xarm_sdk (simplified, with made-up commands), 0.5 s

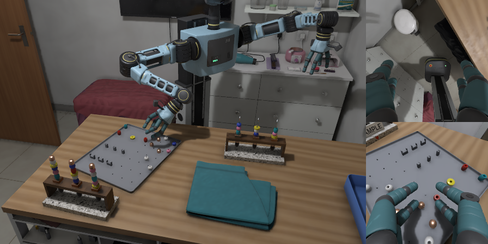R 246 -556 928, -25 -72 -65, -95 32 2, 30, tips 19 -23 131, 19 23 131, -19 23 131, -19 -23 132. L 561 184 1140, 0 0 -100, 0 -100 0, 112, tips 19 66 131, 19 -66 131, -19 -66 131, -19 66 131. Base. Camera 1225 -1138 1657, -67 53 -52, 62 78 0
right.set_servo_cartesian([246.3, -556.1, 927.7, 178.4, -49.5, -107.2])
right.set_gripper_position(225)
right.move_thumb(18.6, -23.0, 131.2)
right.move_index(18.6, 22.7, 131.3)
right.move_middle(-18.6, 23.0, 131.4)
right.move_ring(-18.6, -23.5, 131.6)
left.set_servo_cartesian([561.4, 184.2, 1139.6, -179.9, 0.1, 0.1])
left.set_gripper_position(850)
left.move_thumb(18.6, 66.1, 131.0)
left.move_index(18.6, -66.1, 131.0)
left.move_middle(-18.6, -66.1, 131.0)
left.move_ring(-18.6, 66.1, 131.0)
base.move(0.0, 0.0, 0.0)

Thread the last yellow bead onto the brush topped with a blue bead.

right.set_servo_cartesian([153.9, -601.2, 907.2, 179.2, -61.8, -122.5])
right.set_gripper_position(221)
right.move_thumb(18.6, -22.7, 131.3)
right.move_index(18.6, 22.8, 131.2)
right.move_middle(-18.6, 23.1, 131.4)
right.move_ring(-18.6, -23.8, 131.5)
left.set_servo_cartesian([561.5, 184.4, 1139.6, -180.0, 0.0, 0.1])
base.move(0.1, 0.0, 0.0)
